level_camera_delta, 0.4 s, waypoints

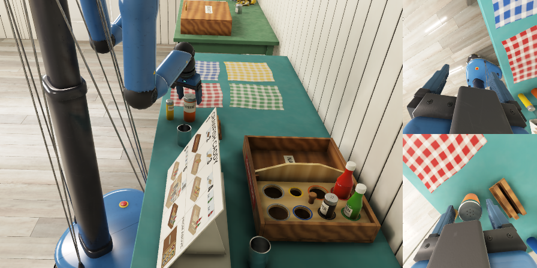R -20 694 1271, 11 97 22, 88 0 -47, 75. L -261 632 1642, 0 100 0, 79 0 -61, 94. Base. Camera 799, 2 57 82, 100 -4 0

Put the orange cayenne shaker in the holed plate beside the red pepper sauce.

R500499500500500500452 L500500500 B500500500
